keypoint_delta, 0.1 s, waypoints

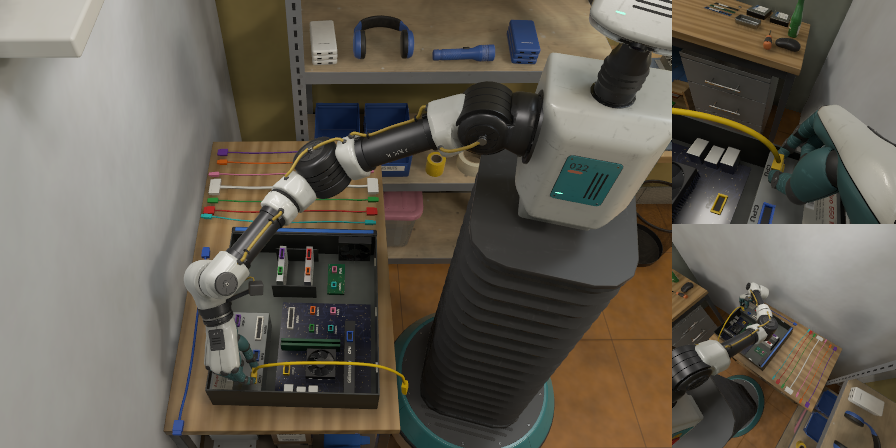R -173 1110 440, 39 92 -8, -10 -5 -99, 5, tips 15 33 124, 15 61 126, 7 45 63, -11 43 56, -22 42 51. Base. Camera 1215, 0 81 59, 100 0 0

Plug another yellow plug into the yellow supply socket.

R496505501500499496501500506t502530487i505470486m500500500r500500500l500500500 B500500500
